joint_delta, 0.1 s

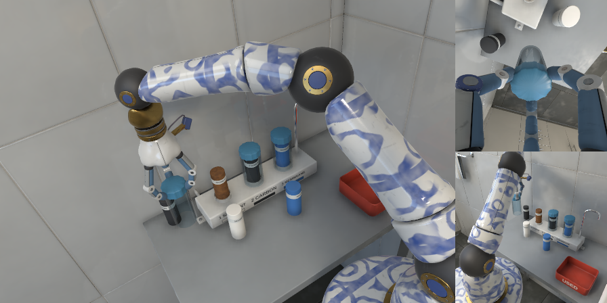R joints -5 43 46 67 -30 83 -125, 536 269 226, -1 -2 -100, -99 13 0, 49, tips 0 -33 146, 29 16 146, -28 17 146. Torso joints 522. Base. Camera -49 367 756, 72 -30 -63, -50 -85 -15

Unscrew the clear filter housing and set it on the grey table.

R486513477553498429590485t500525490i470481483m531481483 B500500500
